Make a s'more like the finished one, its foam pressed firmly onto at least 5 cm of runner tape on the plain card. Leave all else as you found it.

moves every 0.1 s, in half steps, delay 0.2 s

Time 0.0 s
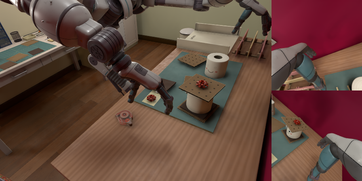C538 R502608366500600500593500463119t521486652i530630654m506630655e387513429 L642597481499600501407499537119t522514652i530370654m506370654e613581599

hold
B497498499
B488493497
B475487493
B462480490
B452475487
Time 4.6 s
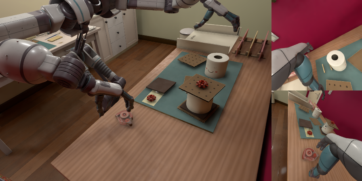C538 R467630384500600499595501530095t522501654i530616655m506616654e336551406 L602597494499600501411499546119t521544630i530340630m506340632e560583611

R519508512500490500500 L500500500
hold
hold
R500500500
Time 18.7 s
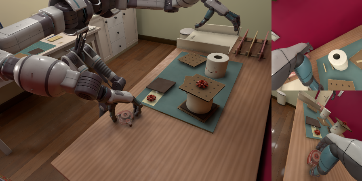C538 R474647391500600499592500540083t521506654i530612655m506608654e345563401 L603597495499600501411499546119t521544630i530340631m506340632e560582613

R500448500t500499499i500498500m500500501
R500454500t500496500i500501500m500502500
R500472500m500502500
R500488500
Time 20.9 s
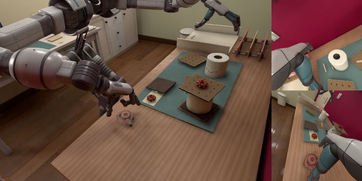C538 R474636391500600499591501540084t521488652i521629653m508554593e344562401 L602597495499600501411499546119t521544630i530340631m506340632e560582613

R452464560502492501500t500510500i500490501 L407540442499508497500t500489509i500511509m500511509e496526468
R454466559502490501500t500510500i500490500 L403542441497508497500t500489508i500511509m500511509e495526464
R466472547t500510500i500490500 L401542440497508497500i500511508m500511508e494528461
R479484530502496501500t500510496i500490500 L403544441498508499500t500495503i500505504m500505504e493532454
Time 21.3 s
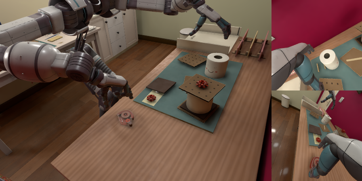C538 R466630400500600499590501544064t521502653i522618655m508554593e336559406 L589603486501600500413501549119t521533640i530352641m506351642e559587609

R490492513502498501500t501511489i500490496 L404544439498508499500t500497501i500505503m500505503e491530449
Rt502510484i501490490 L404544439498508499500t500498501e488530445
Rt502507487i502490485 L404542439497508497500t500498502i500502501m500501501e487530443
Rt501506491i502491485 L404544439497508497500t500502498i500503502m500502501e484532439
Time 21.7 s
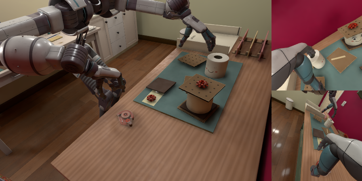C538 R461626407500600499588501547043t522516649i522604654m508554593e330558409 L570612475503600498416504554119t521524646i530361648m506361649e558592600

Rt501508495i502492491 L403546441497508497500t500503498i500501500m500501500e481534436
Rt500508498 L403542441499508497500t500497501e480528433
Rt500501499i501497499 L401544440499508497500t500493503i500501500m500501500e478528433
Ri501496500 L404542439497508497500t500490504i500503502m500502501e474528431
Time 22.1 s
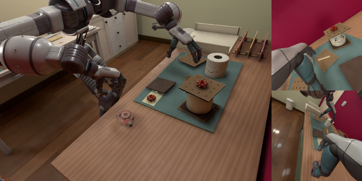C538 R461626407499600500588501547028t524525635i524592637m508554593e330558409 L553619464505600496418506558119t521524646i530364650m506363651e555599588

Rt500499500i500497500 L407542442496508498500t500500501i500499500m500499500e471528434
Rt500502500i499500500 L413538447498506499500t500503499e471526439
Ri500498499m500500499 L434528460498504499500e477518452
Rt500501500i500499500m501500500 L457520474498504499500
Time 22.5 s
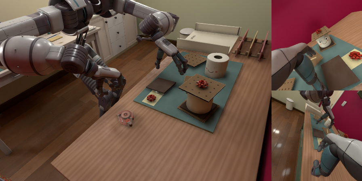C538 R461626407499600500588501547022t524528633i526586635m508554593e330558409 L534628452507600494422509562119t521517649i530366651m506365651e550604574

Rm501500500 L481508488
Rt500503499i500497499m500500499
Rt500501500i500499500m499500500
Rt500501500i500501500 L500500500500500500500
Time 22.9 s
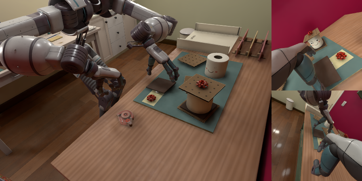C538 R461626407500600500588501547019t524530633i525585635m509554593e330558409 L522633444508599493424510564119t521520648i530364650m506363651e546607567

Rm500500501
L500508500
L500522500504500502500
L500540500506500502500
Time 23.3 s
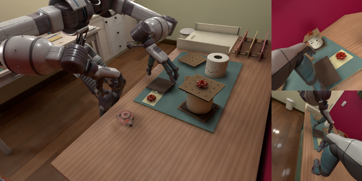C538 R461626407500600500588501547018t524531633i525585635m508554593e330558409 L521633444508599493424510564119t521521648i530364650m506363651e546607567

L501554498507498503500
L501554498e493518501
L501542498
L502524501
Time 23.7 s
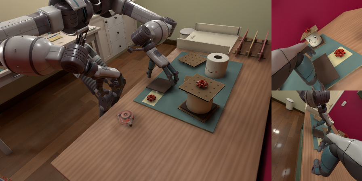C538 R461626407500600500588501547018t524531633i525585635m509554593e330558409 L521640444506600496424507564119t521521648i530364650m506363651e545610567

hold
L500502500
hold
hold
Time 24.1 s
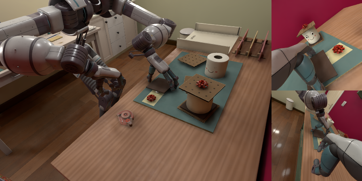C538 R461626407500600500588501547018t524531633i525585635m509554593e330558409 L521646444506600497423506564119t521521648i530364650m506363651e544612567

Lt500499501i500502501m500502501
Lt500496503i500505503m500505503
Lt500492504i500508504m500509503
Lt500490504i500510503m500510502
Lt500500499i500505502m500504501
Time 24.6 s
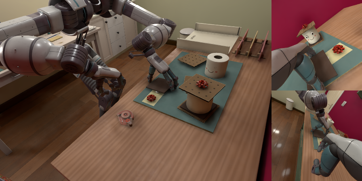C538 R461626407500600500588500547018t524531633i525585635m509554593e330558409 L521646444506600497423507564119t521519649i530367652m506366653e544612567

Lm500503501
L503502499500500500500t501500500i500502501
L500502500t500494502i500505501m500503500
Lt500491503i500506501
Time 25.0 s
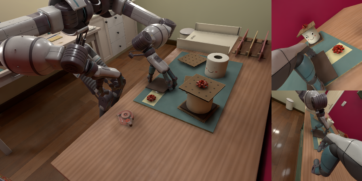C538 R461626407500600500588500547018t524531633i525585635m509554593e330558409 L521646444506600497423506564119t521519649i530373654m506374654e544612567

Lm500502500
hold
L503500499
hold
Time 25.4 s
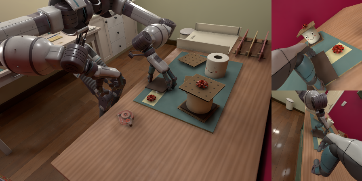C538 R461626407500600500588500547018t524531633i525585635m509554593e330558409 L521646444505600497423506564118t521516651i530378655m506376654e544612567

hold
Lt500496501i500501500m500499500
Lt500497501i500499500
Lt500498501
Li500499500m500499500
L501496498
L501490498t500493502i500502500m500501500
L500480500t500492502i500503500m500502500
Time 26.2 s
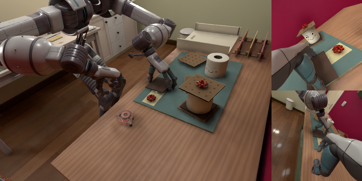C538 R461626407500600500588500547018t524531633i525585635m509554593e330558409 L521646444505600497423506564119t521517651i530377655m506376655e544612567

L500468506t500489503i500508500m500506500
L493466527500498500500t500490503i500510501m500507500
L487470559502496501500i500508501e515492532
L489480586504492502500t500492502i500505500m500503500e518498551
